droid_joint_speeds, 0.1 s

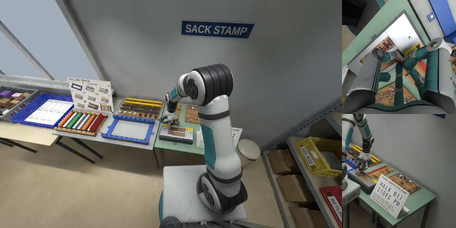R joints -18 33 109 7 45 26, 503 170 109, -15 5 -99, 96 -22 -16, 16, tips 0 -23 147, 26 -9 109, 7 10 147, -7 11 146, -26 -8 108. Torso joints 731. Base. Camera 19 185 851, 62 -2 -78, -3 -100 0

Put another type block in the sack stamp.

[0.01, 0.05, 0.00, 0.00, -0.04, -0.02, 0.99, 0.000, 0.000, 0.000, 0.000, 0.000, 0.000, 0.000, 0.000, 0.000, 0.000, 0.000, 0.000, 0.000, 0.000, 0.000, 0.000, 0.000, 0.000, 0.00]
